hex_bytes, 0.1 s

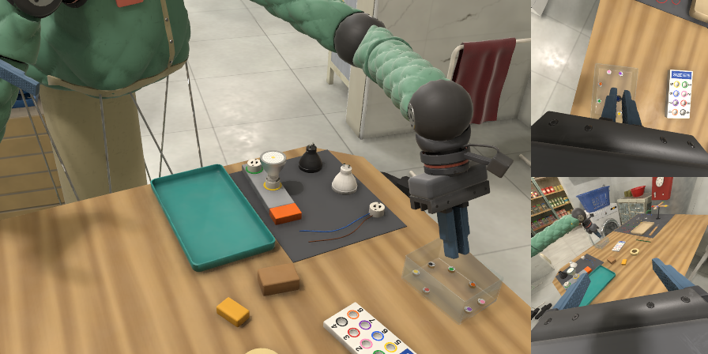R -361 368 711, 88 33 -33, -35 0 -94, 110. L 289 573 651, 19 91 -36, -88 0 -47, 11. Camera 665, 0 57 82, 100 -1 0

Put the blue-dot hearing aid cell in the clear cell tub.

8007FF8018008008000007FA7F7805800800800ECE
